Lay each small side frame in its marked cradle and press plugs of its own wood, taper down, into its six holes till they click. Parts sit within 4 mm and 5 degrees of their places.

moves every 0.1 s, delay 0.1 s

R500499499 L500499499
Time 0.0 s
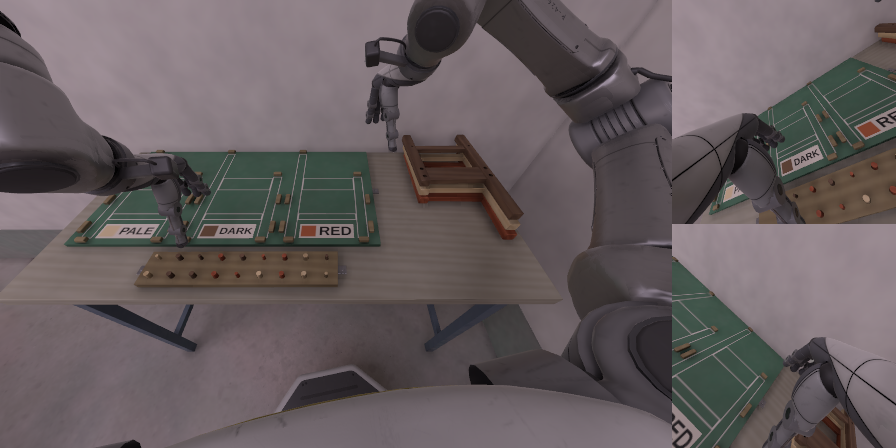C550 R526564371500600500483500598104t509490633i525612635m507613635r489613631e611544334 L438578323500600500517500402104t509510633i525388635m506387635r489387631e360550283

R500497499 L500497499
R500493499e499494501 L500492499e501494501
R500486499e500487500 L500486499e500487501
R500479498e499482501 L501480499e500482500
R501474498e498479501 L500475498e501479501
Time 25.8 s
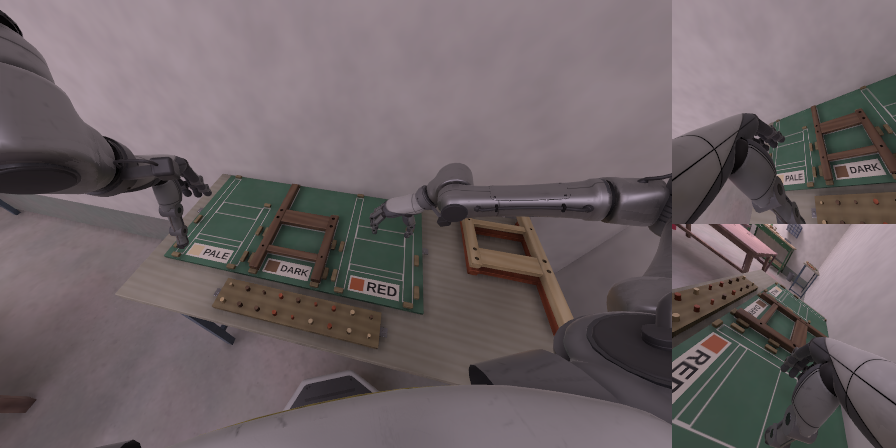C550 R548640360501600499403501526079t511503634i525599635m506599635r489599632e638557307 L438577323500600500518500402104t509510633i525388635m506387635r489387631e360551284

R555499485499472500500
R555499486499472500500
R555499487499472500500
R556499488499472500500
R556500489498472500500
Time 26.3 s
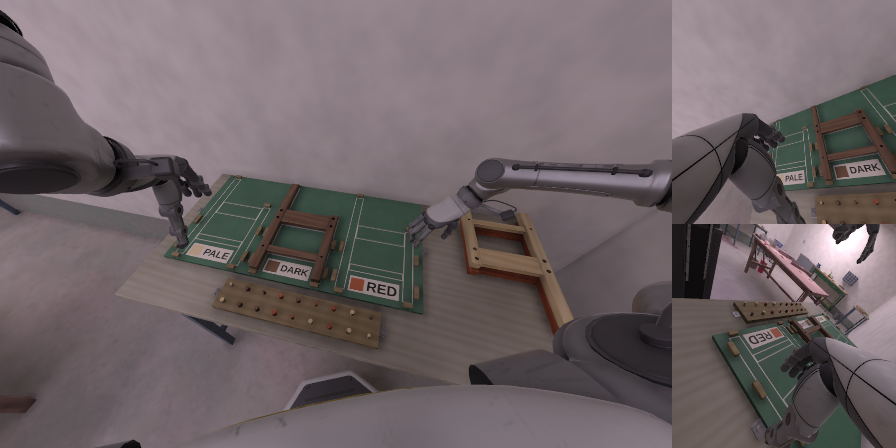C550 R576640353500600501403501476079t511503634i525599635m506599635r489599632e643549298 L438577323500600500517500402104t509510633i525388635m506387635r489387631e360551284

R557501490498472499500
R557501491499472499500
R557502491499472499500e499502501
R557501491500472499500e499501503
R557501492500472499500e499501502
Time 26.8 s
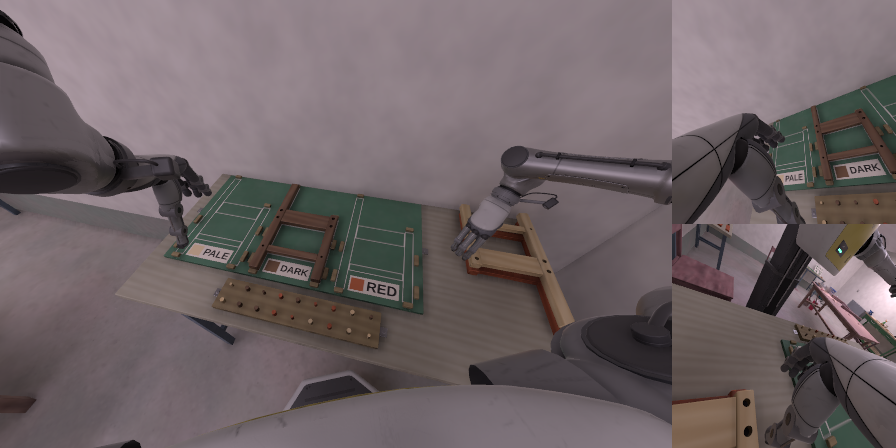C550 R605640348499600500427499432079t511503634i525599635m506599635r489599632e644549296 L438577323500600500518500402104t509510633i525388635m506387635r489387631e360550284

R556501491499472499500
R554503491499473498500
R549504492500476498500
R538506494500481499500
R527508495500486499500
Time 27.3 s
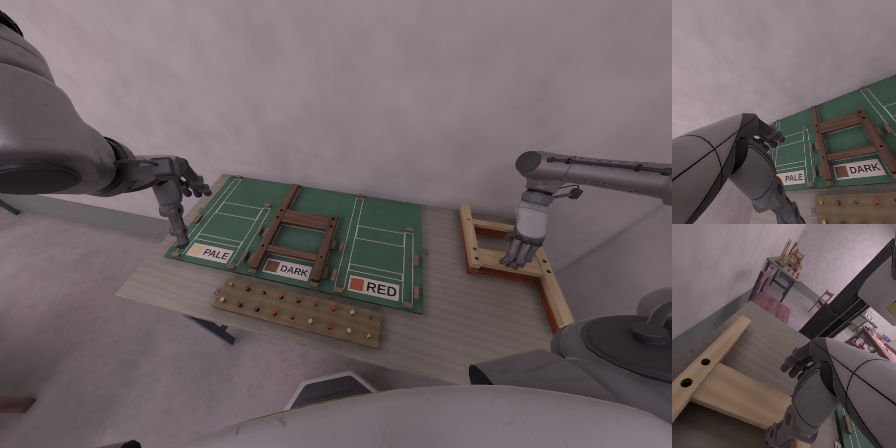C550 R633642344499600500466500406079t511503634i525599635m506599635r489599632e645549295 L438578323500600500517500402104t509510633i525388635m506387635r489387631e360551284

R515508497500492498500
R506506498
R501503499500499499500
hold
hold
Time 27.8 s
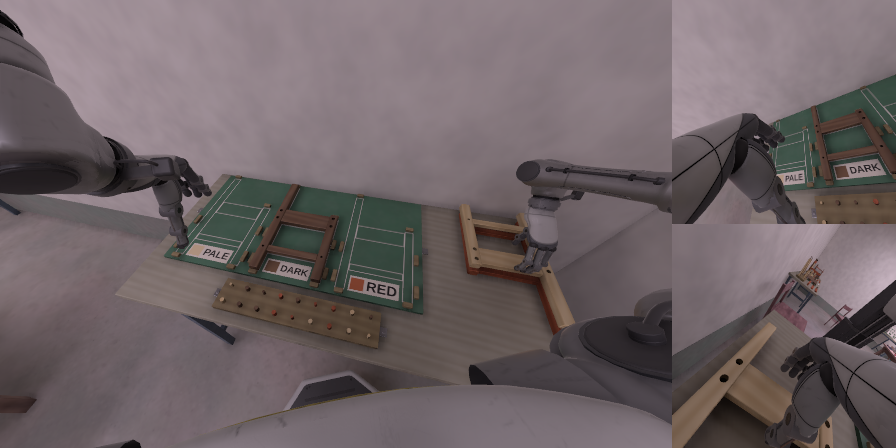C550 R640645343500600500479500402079t511503634i525599635m506599635r489599632e645552295 L438578323500600500518500402104t509510633i525388635m506387635r489387631e360551284

hold
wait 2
L497500499
L496500499
hold
hold
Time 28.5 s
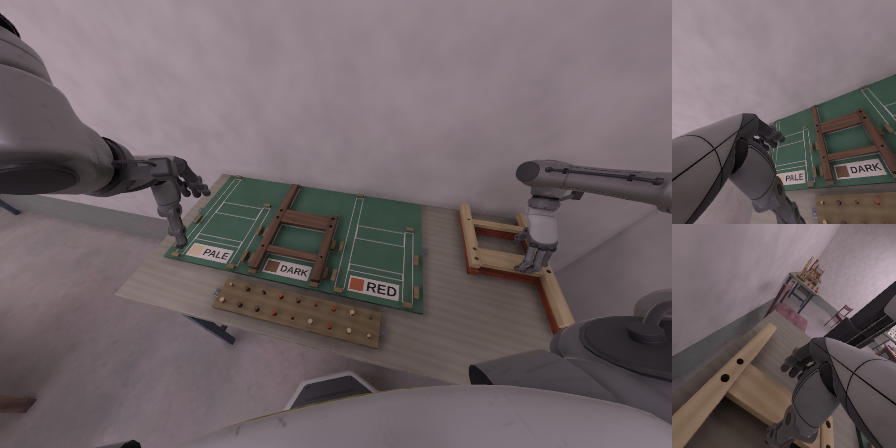C550 R641645343500600500479500402079t511503634i525599635m506599635r489599632e645552295 L437578323500600500518500402104t509510633i525388635m506387635r489387631e360551283

hold
R499512497500501500500t500503500i500498500m500497500r500498500
R498523496501502500500t501505500i500495500m500495500r500496500
R498523496t501505500i500495500m500495500r500496500
R499514498t501505500i500495500m500495500r500495500
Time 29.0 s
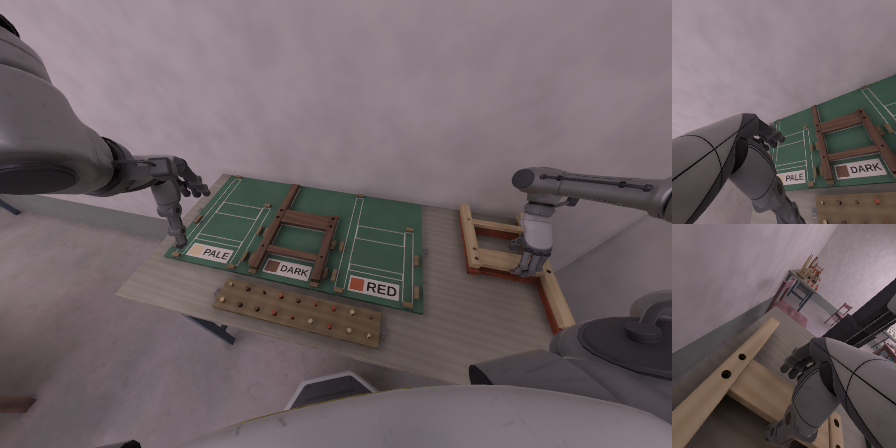C550 R640652343500600500478500403072t511507634i525595635m506595635r489596632e644554296 L437578323500600500518500402104t509510633i525388635m506387635r489387631e360551283

R499506498t501505500i500495500m500495500r500495500
R498501499t501505500i500495500m500495500r500495500
R499499499500500500500t501505500i500495500m501495500r500495500
Rt500499500i500495500m501495500r500495500
Rt500499500i500495500m500495500r500495500
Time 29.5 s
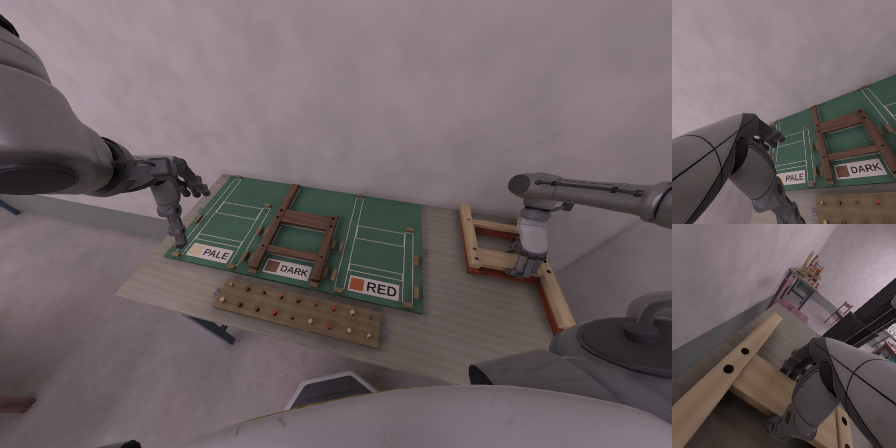C550 R640654342500600500478500403059t512513634i525587635m507587635r489589632e644557296 L437578323500600500518500402104t509510633i525388635m506387635r489387631e360551283

Rt500501500i500499500m499500500r500494500
Rt501518498i499492499m500497499
Rt503534494i499483497m500492498r500496499
Rt504544488i498477495m500488497r500493499
Rt504542488
Rt504543488i498475495m500486497
R499498499t504543488
R499497499t504543487i498475494
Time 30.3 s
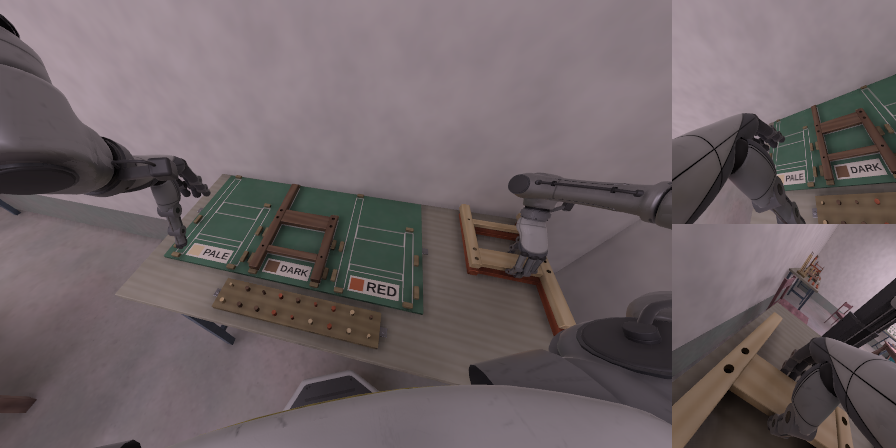C550 R640654342500600500478500403054t513515634i525585635m507585635r489585632e644557296 L437578323500600500518500402104t509510633i525388635m506387635r489387631e360551283

R499495499t504544487
R499491499t504544487
R499486499t504544487
R499481499t504544487
R499478499t504544487
R499482498t504544487
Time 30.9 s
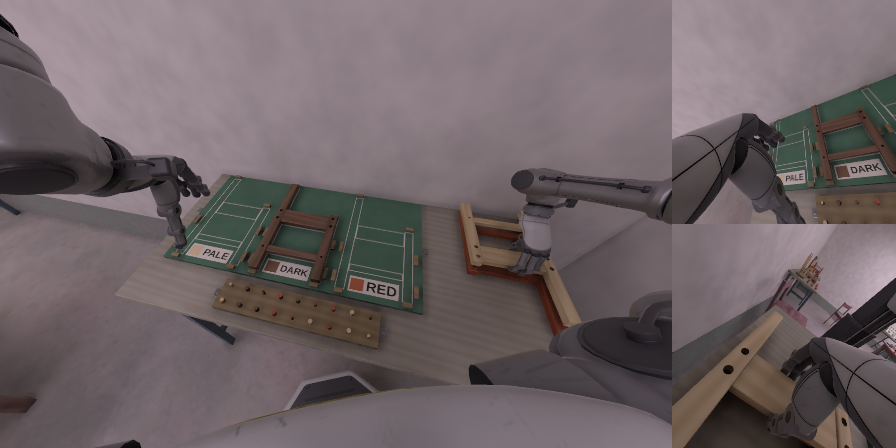C550 R640650342500600500478500403054t513514634i525584635m507585635r489585632e644554295 L437578323500600500518500402104t509510633i525388635m506387635r489387631e359551282

Rt504544487i499476495
R499496499t504544487
Rt504544487m499487497
Rt504544487 B500501500
Rt504544487 B502506500
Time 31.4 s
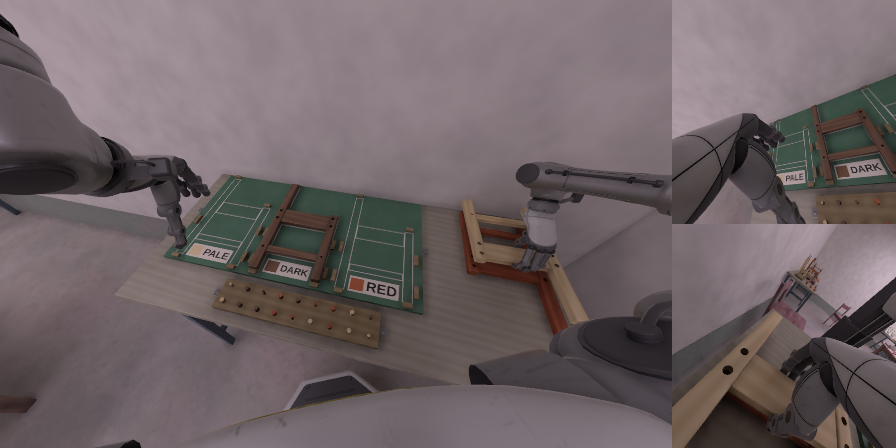C550 R640646342500600499478499403054t513514634i526584635m507585635r489585632e645552294 L437578323500600500518500402104t509510633i525388635m506387635r489387631e359551282

R499497499502500500500t504544487 B506515500
R498496499t504544487 L497500498 B511527500
Rt504544487 B516538499
Rt504544487 B519547499
Rt504544487 B522554499
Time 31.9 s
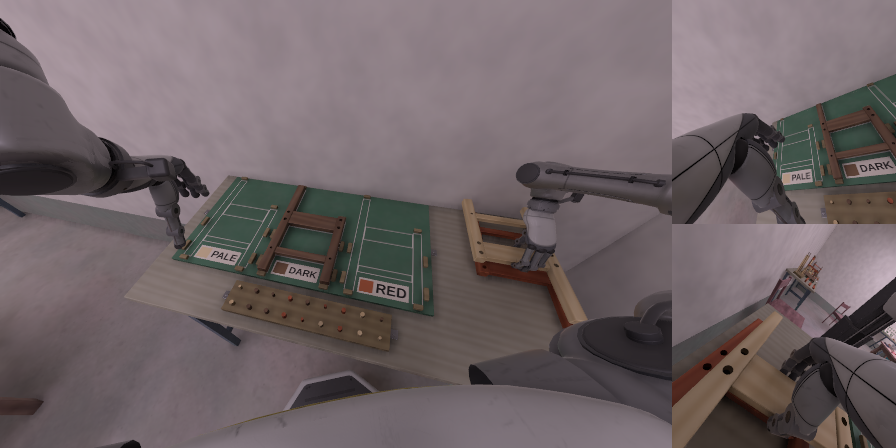C550 R639647343499600500478500403054t513514634i526584635m506585635r489585632e643552295 L436577323500600500518500402104t509510633i525388635m506387635r489387631e357551282

Rt503544487 B524560500
Rt503544487 B525563499
Rt503544487 B525563499
Rt503544487 B524561499
Rt503544487 B523558500
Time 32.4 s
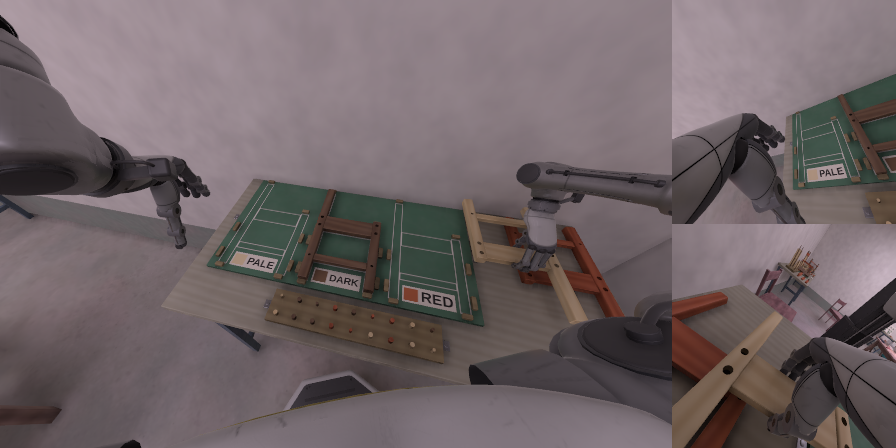C550 R640646342500600500478500403054t513514634i526584635m506585635r489585632e645552294 L437578323500600500518500402104t509510633i525388635m506387635r489387631e359551282

Rt503544487 B521552500
Rt503544487 B518545500
Rt503544487 B514535499
Rt503544487 B510524499
Rt503544487 B505512500
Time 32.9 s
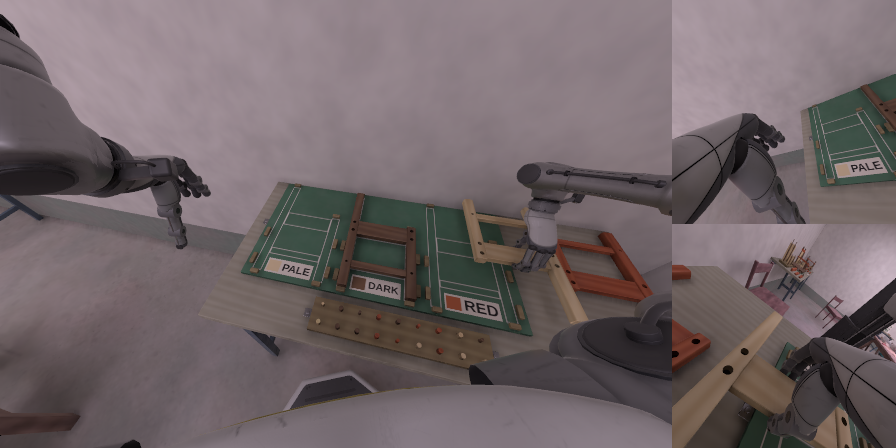C550 R641646342500600500478500403054t513514634i526584635m506585635r489585632e646552294 L438578323501600500517500402104t509510633i525388635m506387635r489387631e360551283

Rt503544487
Rt503544487
Rt503544487
Rt503544487
Rt503544487
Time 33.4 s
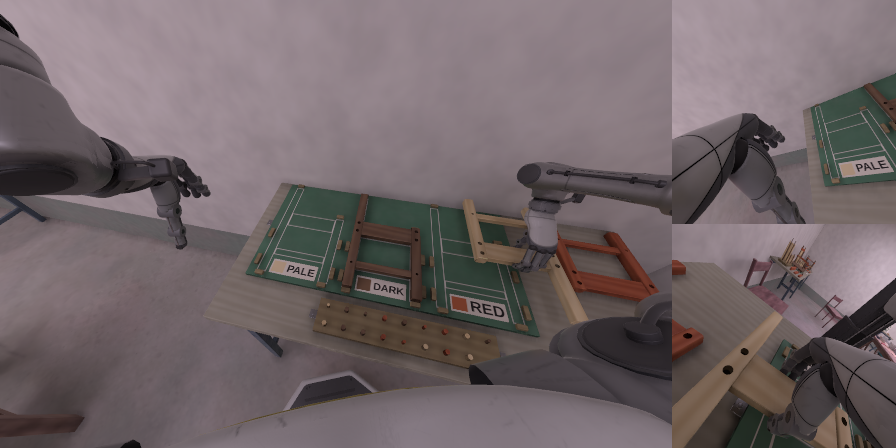C550 R640647342499600500478500403054t513514634i526584635m506585635r489585632e644552294 L437577323500600500517500402104t509510633i525388635m506387635r489387631e359551283

Rt503544487
Rt503544487
Rt503544487
Rt503544487
Rt503544487
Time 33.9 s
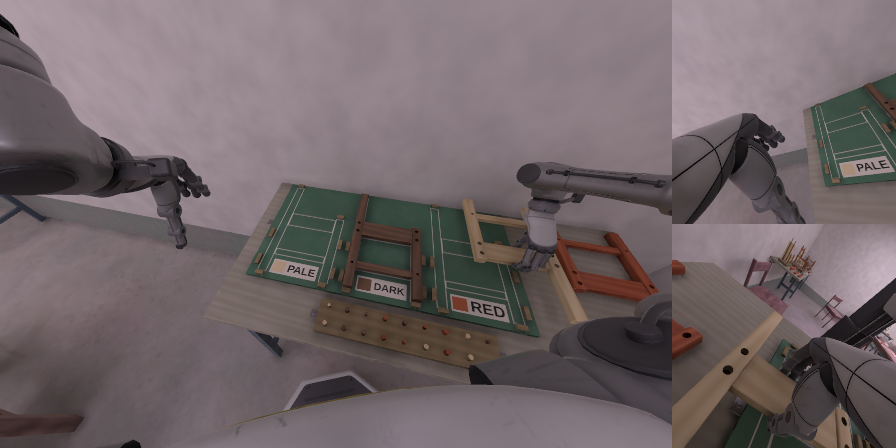C550 R640647342500600500478500403054t513514634i526584635m506585635r489585632e645552294 L437578323500600500518500402104t509510633i525388635m506387635r489387631e359551283

R497497499501501500500t503544487
R491496499501503500500t503544487
R484496499501507500500t503544487
R474496499501512499500t503544487
R465496499501517499500t503544487
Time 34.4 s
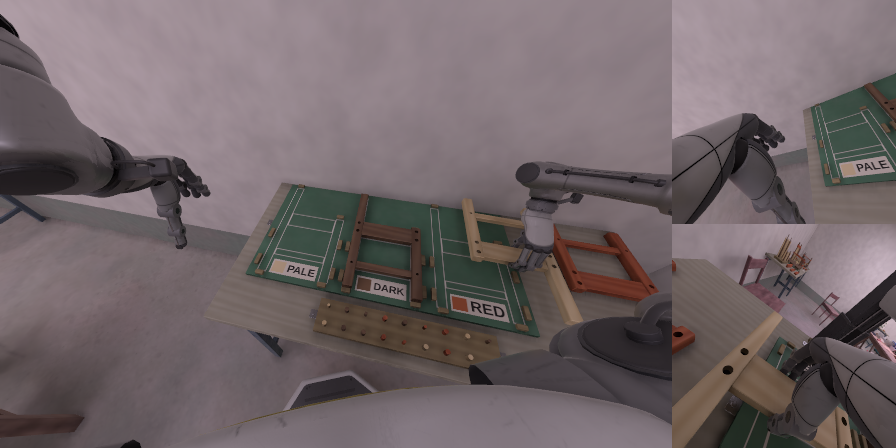C550 R637646342499600500473500404054t513514634i526584635m506585635r489585632e645552294 L437578323500600500518500402104t509510633i525388635m506387635r489387631e359551283

R456495499501521500500t503544487
R452494500501523500500t503544487
R450495501501524500500t503544487
R449495501501524501500t503544487
R449495502501524501500t503544487e499498503
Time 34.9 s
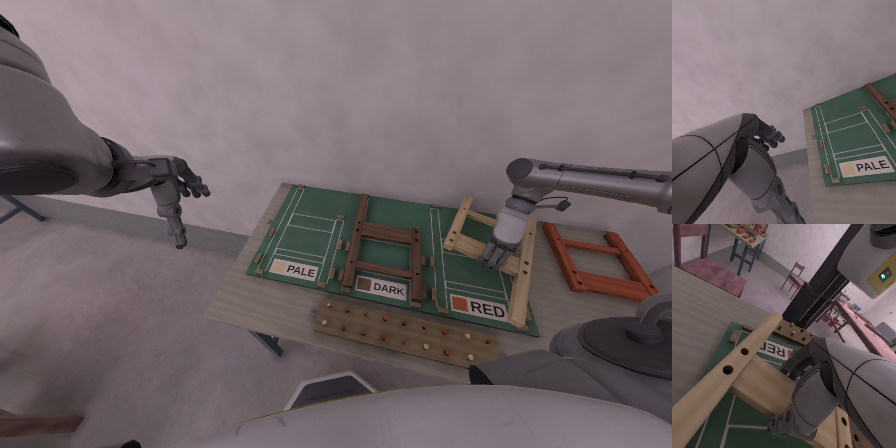C550 R615645343501600500440501420054t513514634i526584635m506585635r489585632e645551294 L437578323500600500518500402104t509510633i525388635m506387635r489387631e359551283

R449495503501524500500t503544487e498497505
R449495504501524500500t503544487
R449495504501524501500t503544487
R450496505501524501500t503544487
R451496507501524500500t503544487
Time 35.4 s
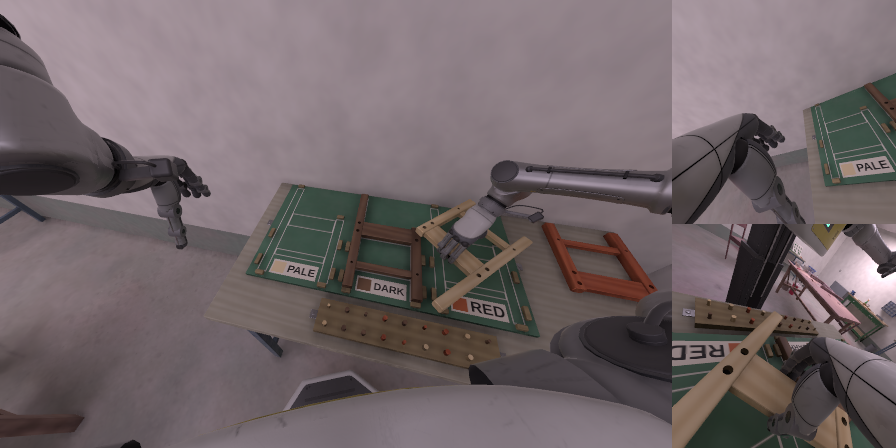C550 R590645345501600500412501452054t513514634i526584635m506585635r489585632e645550295 L437578323500600500518500402104t509510633i525388635m506387635r489387631e360551283

R451496508501524500500t503544487
R451496509502524500500t503544487
R451496510502524500500t503544487e492505514
R452496511501524500500t502544487
R452496512501524500500t502544487r501493499
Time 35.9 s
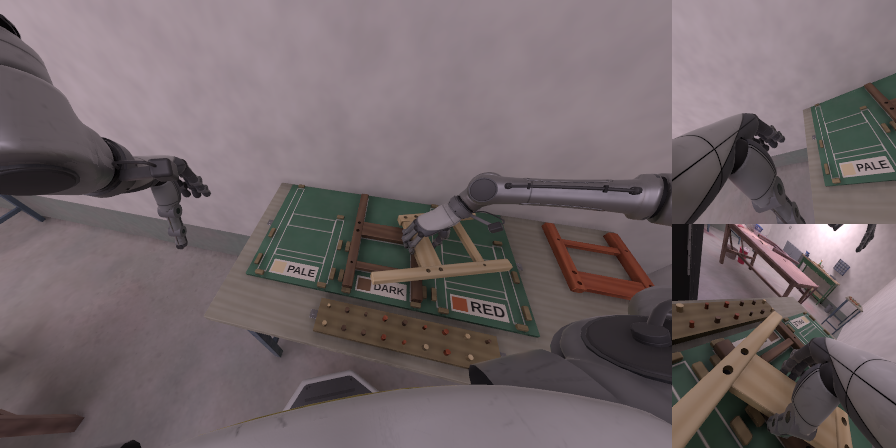C550 R565644350502600499400502494054t513514634i526584635m506585635r489585632e643553299 L437578323500600500518500402104t509510633i525388635m506387635r489387631e360551283

R452496512501524500500t502544487
R452496513502524500500t502544487
R453496514502524500500t502544487
R455496515501524500500t502544487
R456497516501524500500t502544487i497476495
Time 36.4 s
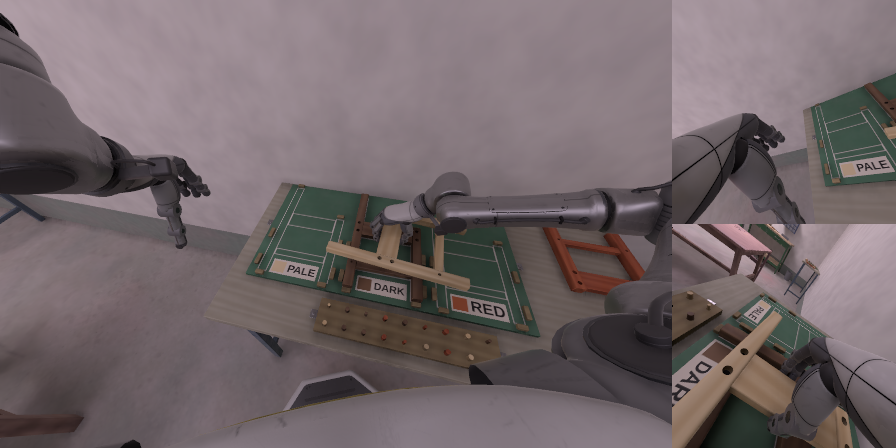C550 R541643358502600499407502536054t513514634i526584635m506585635r489585632e636565308 L437577323500600500518500402104t509510633i525388635m506387635r489387631e360550283

R457498517501524500500t502544487
R457498517501524500500t502544487
R458497519501525499500t502544487
R459497519501524499500t502544487
R459497520501524499500t502544487
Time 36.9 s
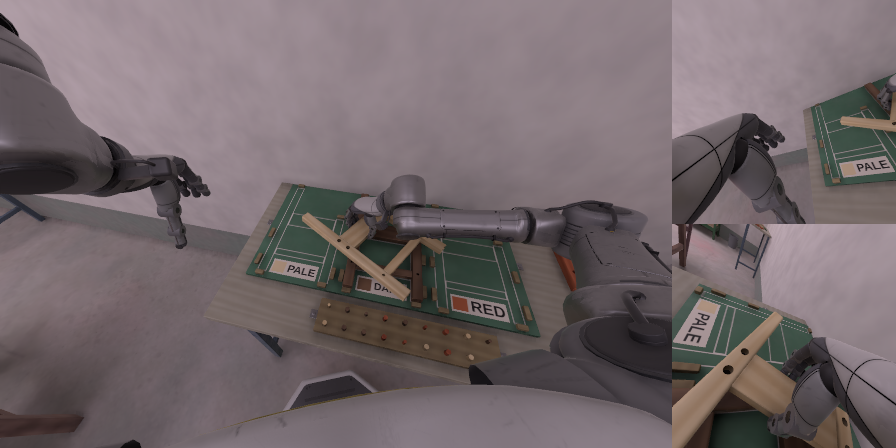C550 R517643368501600498434502575054t513514634i524584635m506585635r489585632e615591320 L437578323500600500518500402104t509510633i525388635m506387635r489387631e360550283

R460498520501524499500t502544487
R461499520501524499500t502544487
R462498519501524499500t502544487r500493499
R463498519500524499500t502544487
R463498519500524499500t502544487e439507516
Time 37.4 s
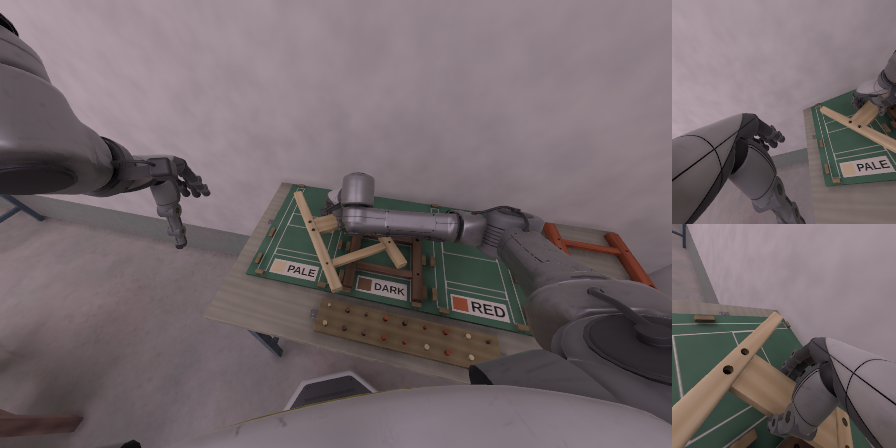C550 R500644378500600498468502595054t513514634i524584635m506585635r489585632e593601328 L438578323500600500518500402104t509510633i525388635m506387635r489387631e360550283

R464498519501524499500t502544487e439503513
R465499518501524499500t502544487m500488498e438502510
R467501516500523500500t502544487e440501506
R471505514500520500500t502544486e446500502
R480511509500513500500t502544486e461501499
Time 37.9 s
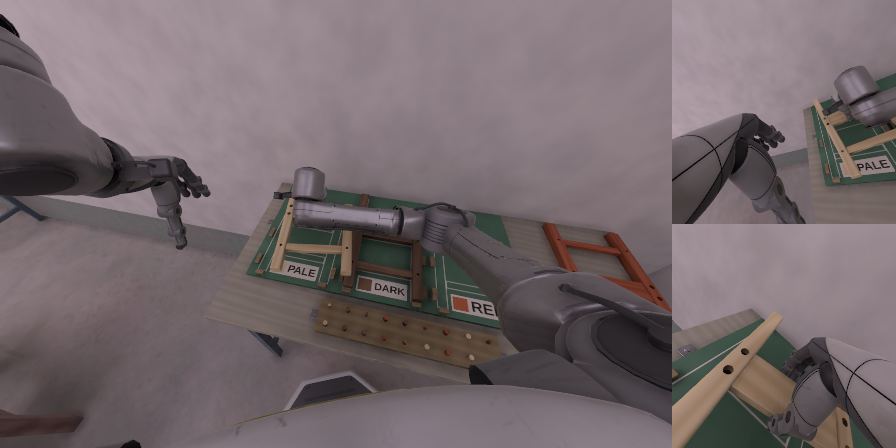C550 R482645388500600498510502599054t513514634i524584635m506585635r489585632e563604334 L438578323500600500518500402104t509510633i525388635m506387635r489387631e361550283

R489516504500507500500t502544486e476504497
R496515501t501544487m500487497e488504497
R500510500t501544487
R501504499500499500500t501544487
Rt501544486
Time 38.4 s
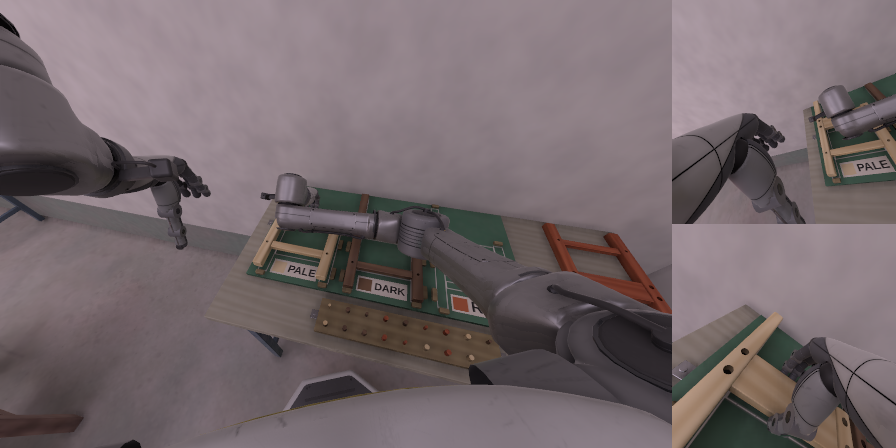C550 R476653391500600498523502597054t513515634i524584635m506585635r489585632e553606332 L438578323500600500518500402104t509510633i525388635m506387635r489387631e361550283

Rt501544486
Rt501544486
Rt501544486
R501497499498500500500t501544486
R502497499t501544487i499476495 L503499499
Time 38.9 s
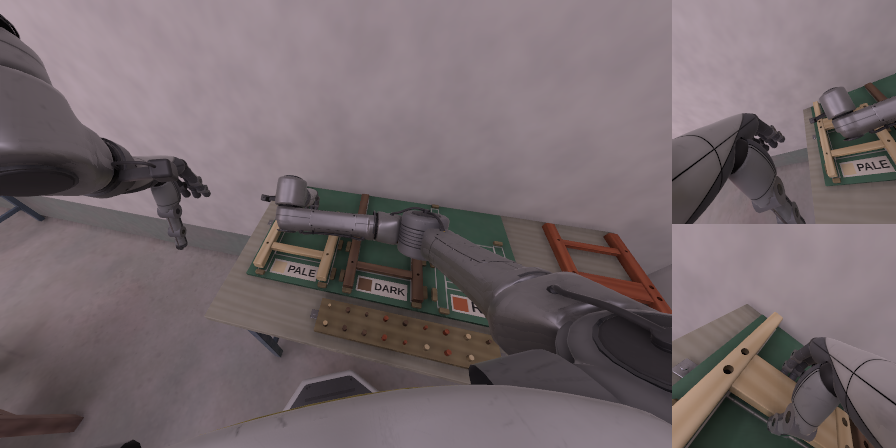C550 R475653391500600498522502597054t513515634i524584635m506585635r489585632e553606332 L438578323500600500518500402104t509510633i525388635m506387635r489387631e361551283

R503497499t501544487 L504498499
Rt501544486
Rt501544486
Rt501544487
Rt501544487
R501498499t501544487
R501499499t501544486
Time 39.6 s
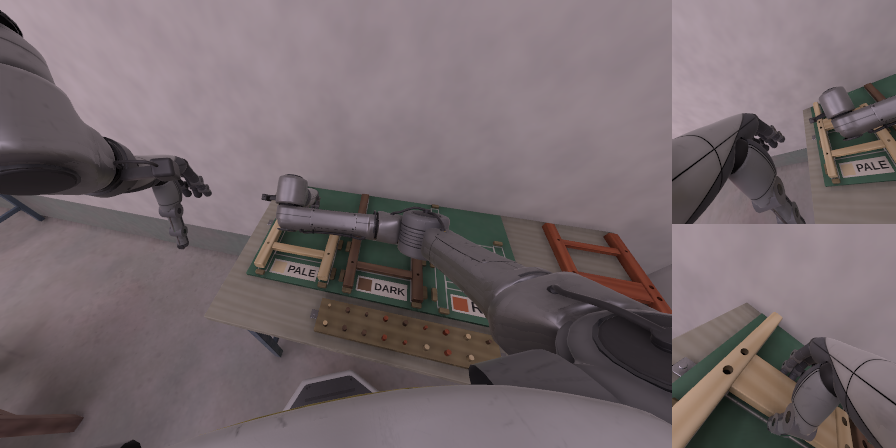C550 R476653391501600497522502597054t513515634i525584635m506585635r489585632e553606332 L438578323500600500518500402104t509510633i525388635m506387635r489387631e361550283

R501501498500500501500t501544486
R501502498t501544487
R501502499500500501500t501544487r499493499
R501501500t501544487
R501501499t501544486
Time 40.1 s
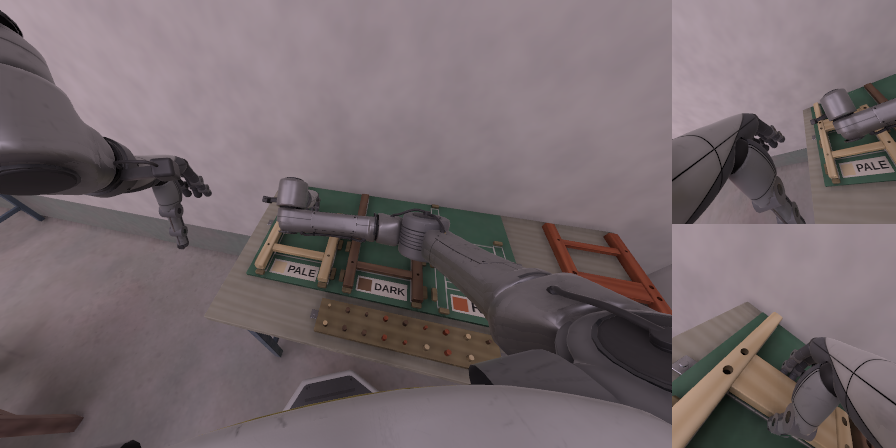C550 R476655390500600498522502597054t513515634i525584636m506585635r489585632e553607332 L438578323500600500518500402104t509510633i525388635m506387635r489387631e361550284

R501501499t501544486
R501501499t501544487
R501501499t501544487
R501501498t501544487
R501502498t500544487
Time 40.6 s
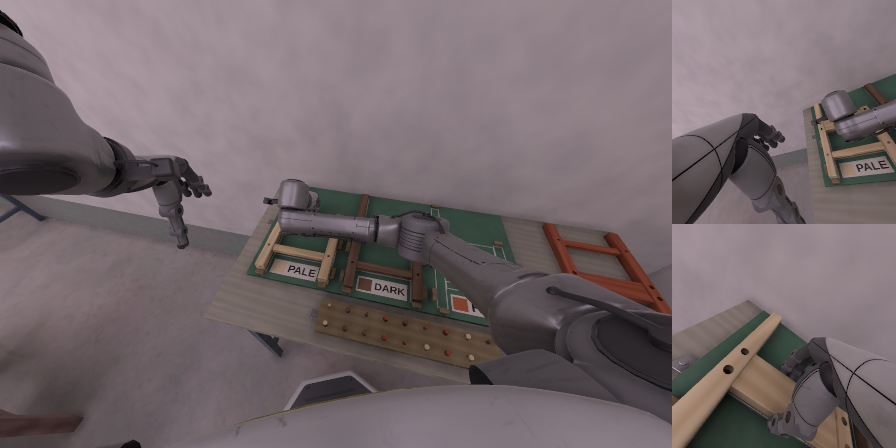C550 R476657391499600498522502598054t513515634i525584636m506585636r489585632e553608331 L438578323500600500518500402104t509510633i525388635m506387635r489387631e361550283

R501501499t500544487
Rt500544487
Rt500544487
R501498499t500544487
Rt500544487
Rt500544487
R501500499500501500500t500538490i499479496m500489498r500494499
R501499499t499516498i499491499m500495499r500497500
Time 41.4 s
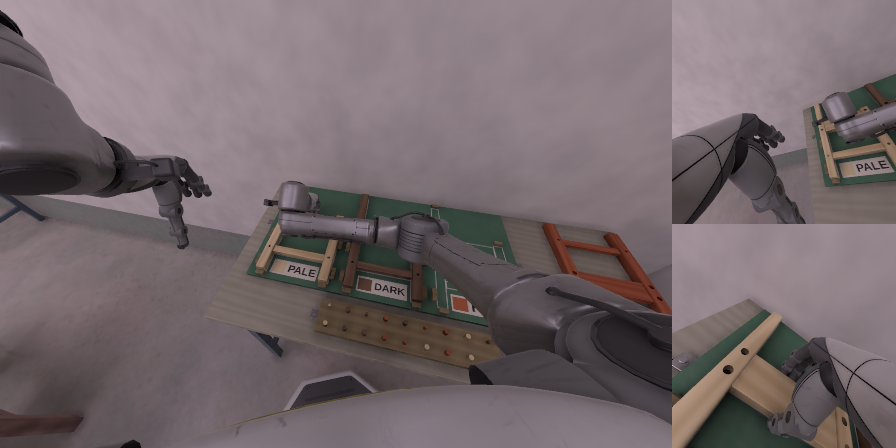C550 R476658391499600498522502598054t513515634i525584636m506585636r489585632e553608331 L438578323500600500518500402104t509510633i525388635m506387635r489387631e361550284

R501498499500500500500t500499500i500501500m499500500r500501500
Rm500501500
Ri500501500r500501500
R501496498t500501500m500501500r500501500
R501493498t500499500i500502500m500502500r500502500
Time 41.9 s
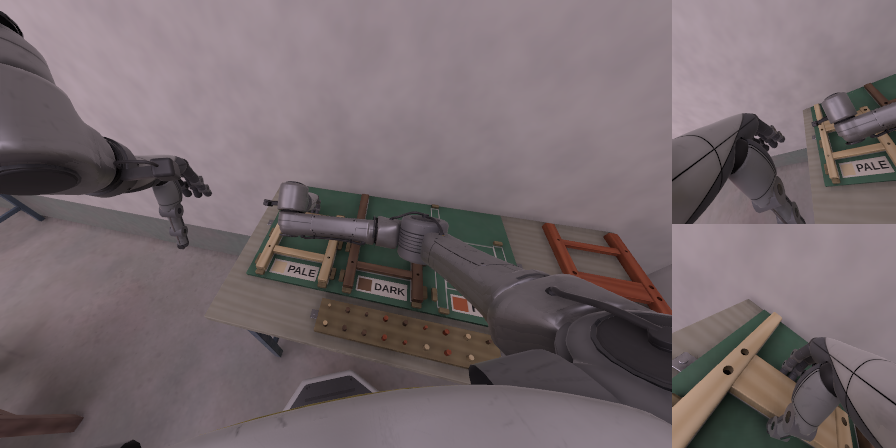C550 R476658391500600499522501597058t512512634i525586636m506587636r489587632e553608331 L438578323500600500518500402104t509510633i525388635m506387635r489387631e361550284

R501482498t499495500i500505500m500506500r500506500
R501470498t499494500i500509500m500509500r500508500e501489508
R500464494t499493500i500510500m500510500r500510499e501487509
R499464490t499494500i500509500m500508500r500509499e499488508
R499472488i499504500r500505500
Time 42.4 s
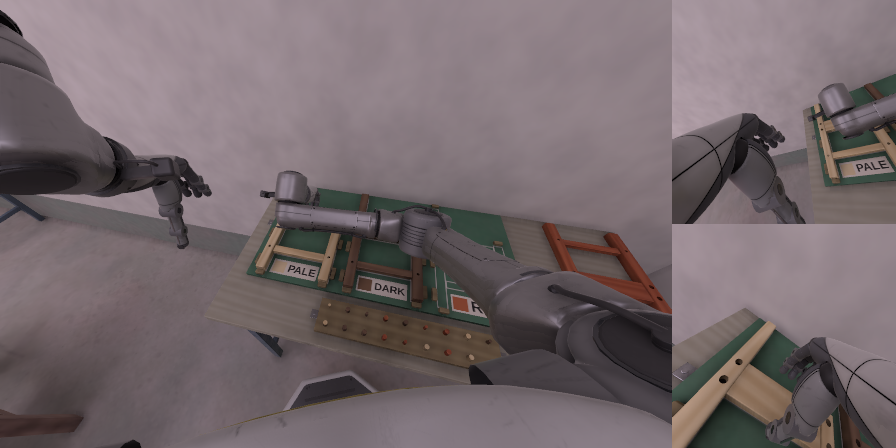C550 R475646389499600499522501597076t511505634i525598636m506598636r489597631e554604334 L438578323500600500518500402104t509510633i525388635m506387635r489387631e361550284

R499481490t500499500i499500500m500500499r500501500
R500491494r500498500
R500496497
Rr500499500
hold
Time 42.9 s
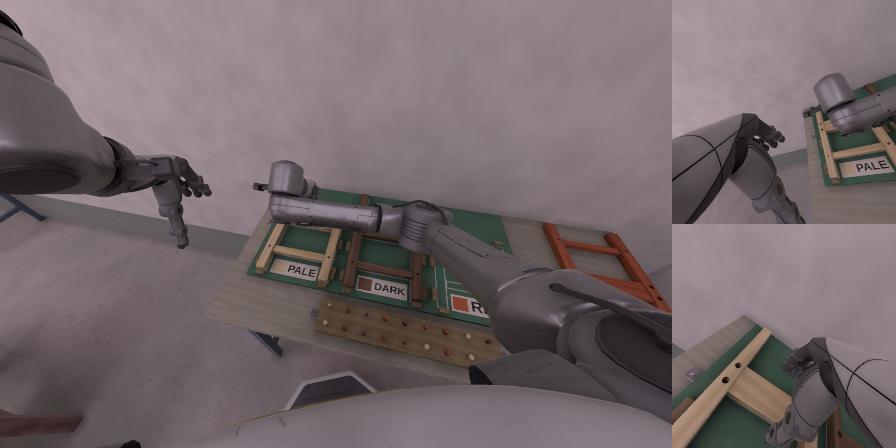C550 R475639386500600499522501597080t511503634i524599636m506599635r489599631e553603335 L438578323500600500518500402104t509510633i525388635m506387635r489387631e361550284

hold
B498496500
B495487500
B490475500
B486464500
B482455500
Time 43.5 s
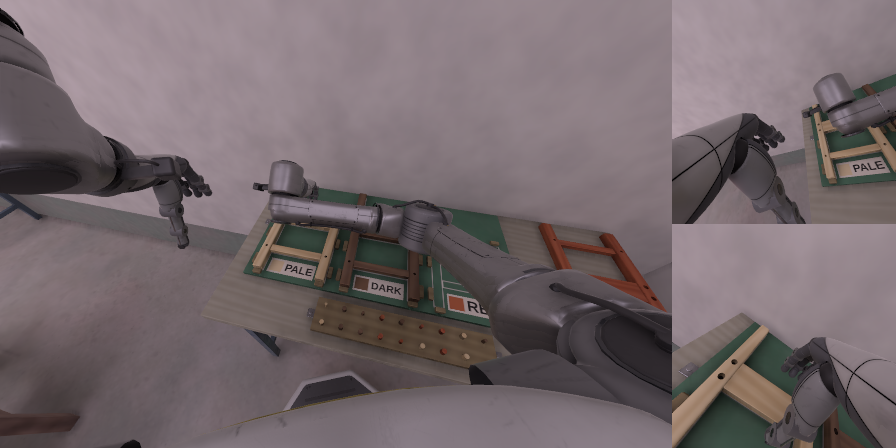C550 R476639386500600498523501597080t511503634i524599636m506599635r489599631e558603334 L439578323501600500518500402104t509510633i525388635m506387635r489387631e366550284

B479448500
B476442501
B475438501
B475437500
L502499499 B475439500
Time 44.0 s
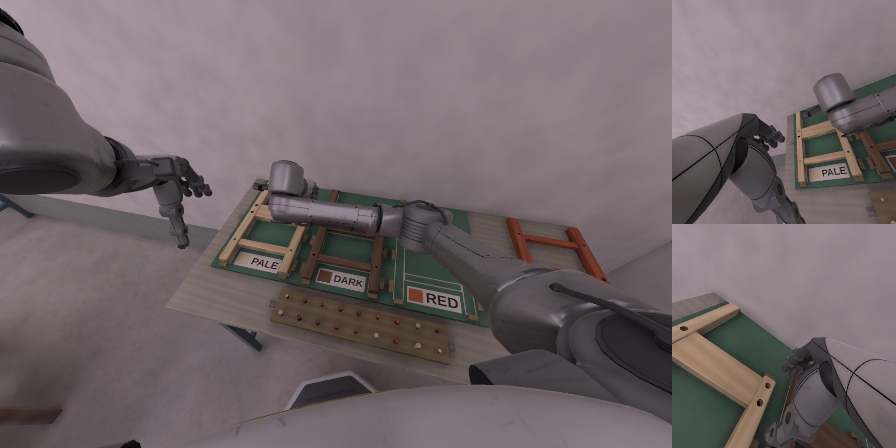C550 R475639386500600499523501597080t511503634i524599636m506599635r489599631e554603334 L439578323500600500517500402104t509510633i525388635m506387635r489387631e362550284

B476442500
B478446500
B481453500
B485463500
B489473500
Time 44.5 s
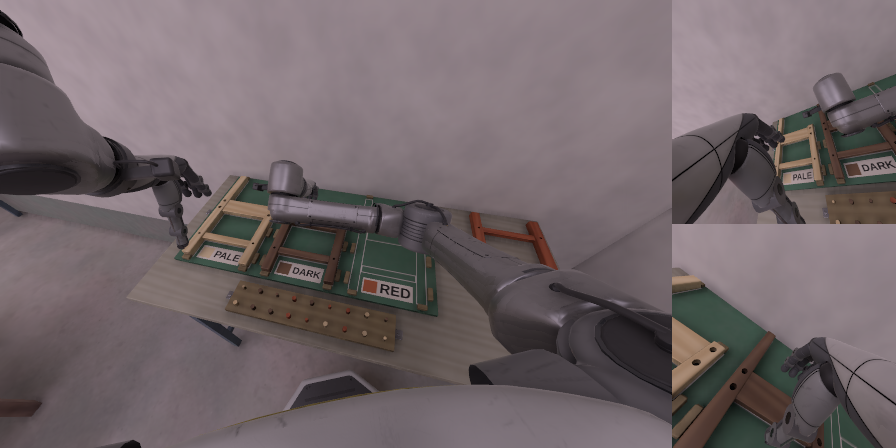C550 R474639386499600499522502597080t511503634i524599636m506599635r489599631e552603335 L438577323500600500518500402104t509510633i525388635m506387635r489387631e360551284

B494484500
hold
hold
hold
hold
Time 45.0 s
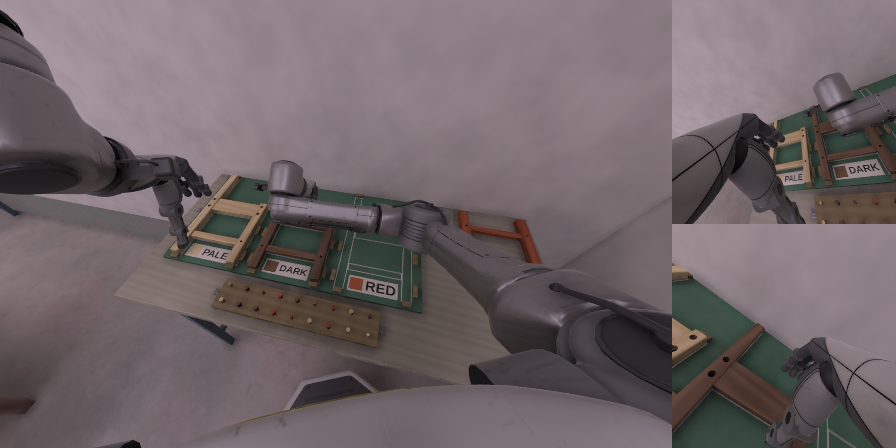C550 R474639386499600498522502597080t511503634i524599636m506599635r489599631e553603335 L438578323500600500518500402104t509510633i525388635m506387635r489387631e361551284

hold
hold
hold
hold
hold
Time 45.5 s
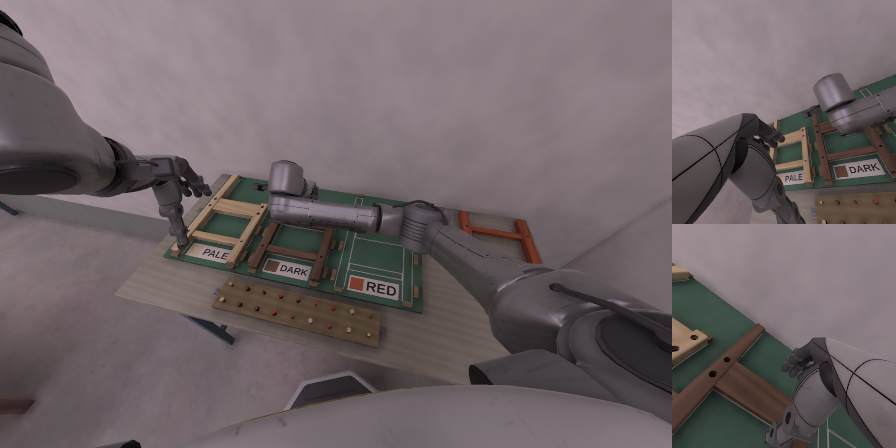C550 R475639386500600499523502597080t511503634i524599636m506599635r489599631e553603335 L438578323500600500517500402104t509510633i525388635m506387635r489387631e361550284

hold
R513499495500494500500
R526500490500487500500
R539501485500480501500
R547502482500475501500e570499492
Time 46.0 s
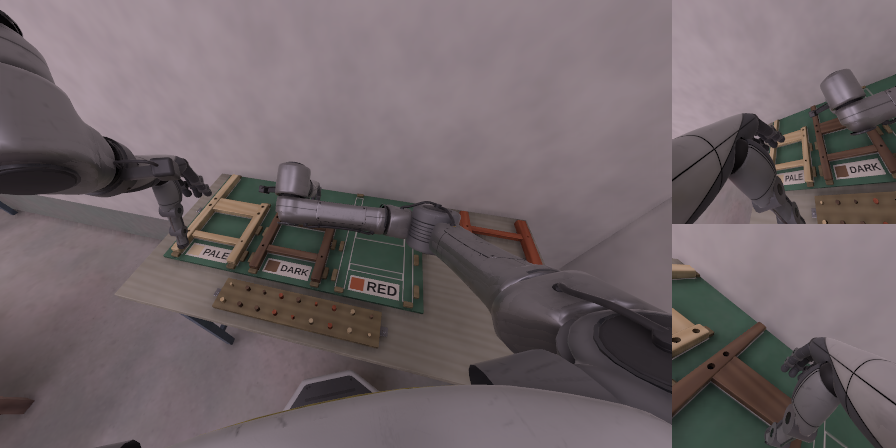C550 R480639384500600499514501599080t511503634i524599636m506599635r489599631e561604334 L438578323500600500517500402104t509510633i525388635m506387635r489387631e362550284

R552502480500472500500e577493488
R553502479499471500500e578488482
R554502479499471500500e577483477
R555502479499471501500e575476473
R555502479499471501500e570469471
